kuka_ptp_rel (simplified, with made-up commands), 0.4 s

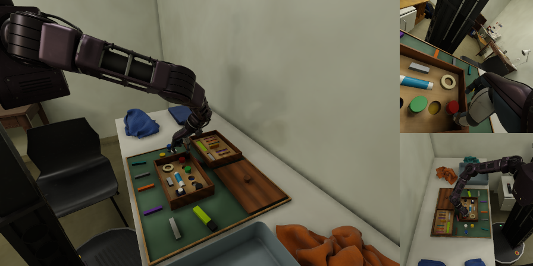R joints 65 40 -109 66 126 -62 -119, 418 -193 88, 1 -1 -100, -59 80 -1, 29, tips 12 11 104, 12 68 105, 6 36 62, -8 34 55, -18 33 50. Torso joints 818. Base. Camera -45 -729 573, 64 59 -49, 66 -75 -3

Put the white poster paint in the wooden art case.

PTP_REL {A1 -0.90, A2 -5.35, A3 1.67, A4 -1.23, A5 -0.43, A6 3.71, A7 7.75}
GRIP(29.0)
